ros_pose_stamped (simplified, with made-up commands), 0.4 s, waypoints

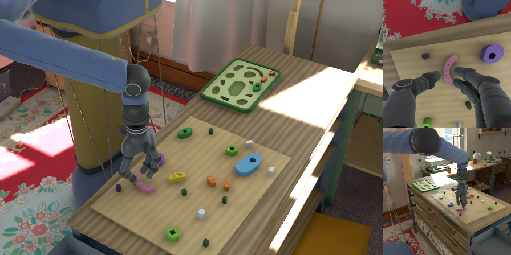R 637 -515 66, 0 0 -100, 14 99 0, 27, tips 0 -26 176, 15 24 178, -15 24 178. Base. Camera 1455 -1329 1185, -47 62 -63, 79 61 1
pose: {position: {x: 0.6372, y: -0.5150, z: 0.0657}, orientation: {x: -0.072, y: -0.997, z: 0.001, w: 0.002}}
gripper: {position: 0.0273}
thumb: {thumb_x: 0.0000, thumb_y: -0.0256, thumb_z: 0.1765}
index: {index_x: 0.0152, index_y: 0.0244, index_z: 0.1779}
middle: {middle_x: -0.0152, middle_y: 0.0239, middle_z: 0.1782}
base: {forward: 0.0000, left: 0.0000, turn_left: 0.000}

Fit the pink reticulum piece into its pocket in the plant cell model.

pose: {position: {x: 0.6370, y: -0.5145, z: 0.0382}, orientation: {x: -0.072, y: -0.997, z: 0.001, w: 0.002}}
gripper: {position: 0.0274}
thumb: {thumb_x: 0.0000, thumb_y: -0.0257, thumb_z: 0.1769}
index: {index_x: 0.0152, index_y: 0.0240, index_z: 0.1785}
middle: {middle_x: -0.0152, middle_y: 0.0242, middle_z: 0.1783}
